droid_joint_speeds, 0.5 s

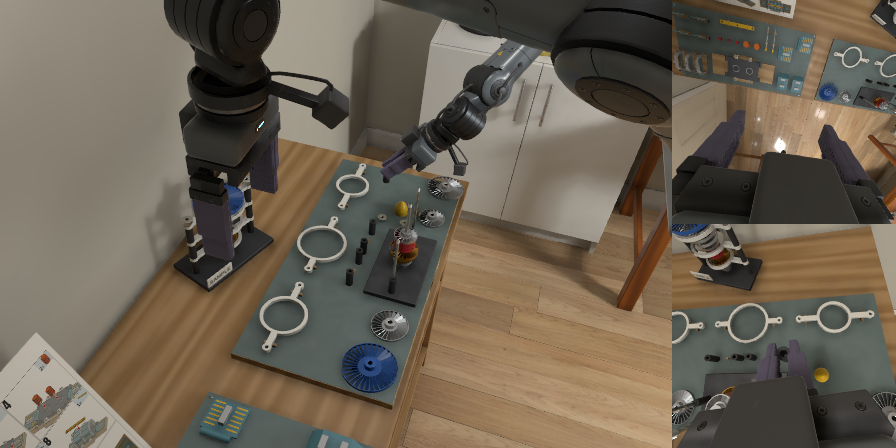R joints 74 59 -120 105 -6 -36 104, 537 -298 194, 66 8 -74, 12 -99 0, 15. L joints 143 30 -145 75 -84 47 115, 541 374 625, 0 0 -100, 0 -100 0, 94. Torso joints 775. Base. Camera 311 790 1042, 22 -70 -68, -95 -33 3

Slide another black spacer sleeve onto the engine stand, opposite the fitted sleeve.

[-0.07, 0.17, 0.05, 0.58, -0.04, -0.59, 0.12, 1.00, 0.00, 0.00, 0.00, 0.00, 0.00, 0.00, 0.00, 0.00, 0.001, 0.000, 0.000, 0.000]
